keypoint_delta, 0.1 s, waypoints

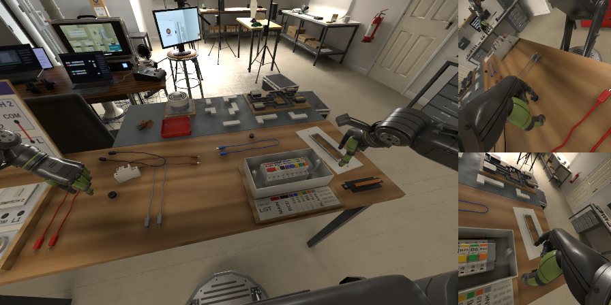R 387 412 382, -4 100 1, 40 1 91, 47, tips 15 4 124, 15 89 125, 6 44 73, -10 40 64, -22 40 57. L -493 485 281, -1 100 0, -100 -1 9, 28, tips 15 -17 124, 15 -77 125, 6 -44 74, -10 -40 66, -21 -39 60. Camera 561, 0 73 69, 100 0 0

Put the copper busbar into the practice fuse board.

R532502498507500498534500471t500500500i500500500m500500500r500500502l500500502 L500500500495500501504500500t500500500i500500500m500500500r500500499l499500500
